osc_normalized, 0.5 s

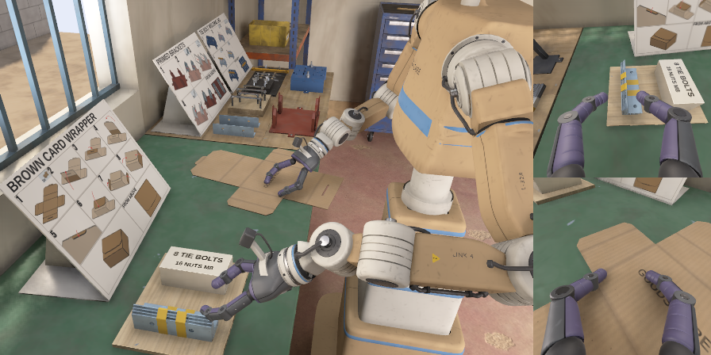R 405 -15 15, 63 54 -56, 66 -75 1, 57, tips 0 -31 145, 0 43 146. L 426 512 127, 82 0 -58, 0 -100 0, 41, tips 0 29 146, 0 -29 147. Base. Camera 259 987 664, 15 -84 -52, -98 -19 2

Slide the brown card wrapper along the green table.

[-0.081, 0.090, 0.151, 0.007, -0.003, 0.081, 0.08, 0.000, 0.023, -0.001, 0.000, 0.045, -0.002, 0.002, 0.004, -0.003, 0.000, 0.000, 0.000, 0.34, 0.000, 0.000, 0.000, 0.000, 0.000, 0.000, 0.000, 0.000, 0.000]
